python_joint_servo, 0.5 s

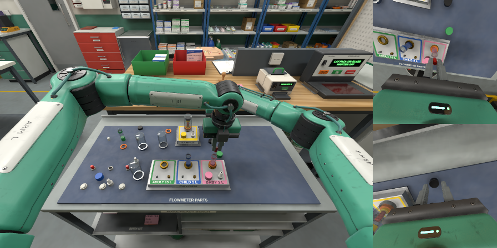R joints 81 21 -87 61 83 -87 41, 741 -153 41, -2 0 -100, -1 -100 0, 34. L joints 99 4 -94 96 -83 86 -89, 485 -110 163, 1 0 -100, 0 -100 0, 11. Torso joints 578. Base. Head 0 41. Camera 141 -1 577, 75 0 -66, 0 -100 0
right.servo_j([1.417, 0.369, -1.515, 1.070, 1.455, -1.515, 0.709])
right.gripper.move(0.034)
left.servo_j([1.719, 0.078, -1.636, 1.681, -1.441, 1.500, -1.552])
left.gripper.move(0.011)
torso.move(0.578)
base.move(0.000, 0.000, 0.000)
head.move(0.001, 0.717)

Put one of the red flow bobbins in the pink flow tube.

right.servo_j([1.418, 0.366, -1.515, 1.068, 1.456, -1.516, 0.710])
left.servo_j([1.720, 0.084, -1.636, 1.684, -1.441, 1.500, -1.555])
left.gripper.move(0.008)
